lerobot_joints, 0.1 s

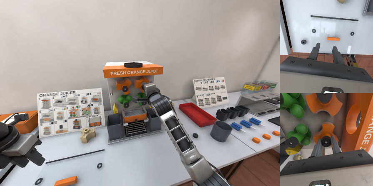R joints 36 4 -24 104 -10 -50 103, 628 -81 345, 99 17 0, -3 19 98, 29. L joints 102 85 -100 127 86 -84 -138, 353 341 193, 15 0 -99, 0 -100 0, 42. Torso joints 395. Base. Camera 131 -8 541, 90 -8 -42, -9 -100 0
{"right_j1.pos": 36.0, "right_j2.pos": 4.5, "right_j3.pos": -24.4, "right_j4.pos": 104.4, "right_j5.pos": -10.1, "right_j6.pos": -49.5, "right_j7.pos": 102.8, "right_grip.pos": 26, "left_j1.pos": 101.8, "left_j2.pos": 85.3, "left_j3.pos": -99.9, "left_j4.pos": 126.9, "left_j5.pos": 86.3, "left_j6.pos": -84.4, "left_j7.pos": -138.2, "left_grip.pos": 38, "t1.pos": 395.1, "forward.pos": 0.0, "left.pos": 0.0, "turn_left.pos": 0.0}

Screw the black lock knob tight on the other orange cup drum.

{"right_j1.pos": 35.7, "right_j2.pos": 3.8, "right_j3.pos": -24.0, "right_j4.pos": 104.3, "right_j5.pos": -10.2, "right_j6.pos": -49.5, "right_j7.pos": 103.7, "right_grip.pos": 38, "left_j1.pos": 101.8, "left_j2.pos": 85.3, "left_j3.pos": -99.9, "left_j4.pos": 126.9, "left_j5.pos": 86.4, "left_j6.pos": -84.4, "left_j7.pos": -138.2, "left_grip.pos": 38, "t1.pos": 395.0, "forward.pos": 0.1, "left.pos": 0.0, "turn_left.pos": 0.0}
